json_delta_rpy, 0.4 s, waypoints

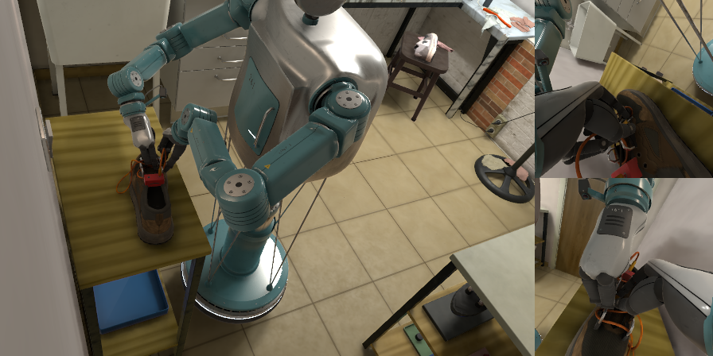R 388 15 130, -25 29 -92, 19 95 25, 0, tips 15 38 124, 17 56 125, 6 45 63. L 361 18 127, 34 21 -92, 1 98 22, 5, tips 15 -32 124, 15 -62 126, 6 -43 74. Base. Camera 604 781 1010, -42 -54 -73, -89 38 23

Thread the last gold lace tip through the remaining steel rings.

{"right": {"position": {"x": -0.2, "y": -0.1, "z": -0.1}, "rotation": {"roll": -0.1, "pitch": 0.0, "yaw": 0.0}, "thumb": {"thumb_x": 1.0, "thumb_y": 11.0, "thumb_z": -3.6}, "index": {"index_x": 1.5, "index_y": -10.3, "index_z": -3.7}, "middle": {"middle_x": 0.0, "middle_y": -0.6, "middle_z": 0.2}}, "left": {"position": {"x": 0.9, "y": -0.3, "z": -0.4}, "grip": 0.00, "thumb": {"thumb_x": 0.0, "thumb_y": -4.2, "thumb_z": 0.6}, "index": {"index_x": 0.6, "index_y": 3.8, "index_z": -0.4}, "middle": {"middle_x": 0.0, "middle_y": 0.0, "middle_z": -0.2}}, "base": {"forward": -0.1, "left": 0.1, "turn_left": 0.0}}
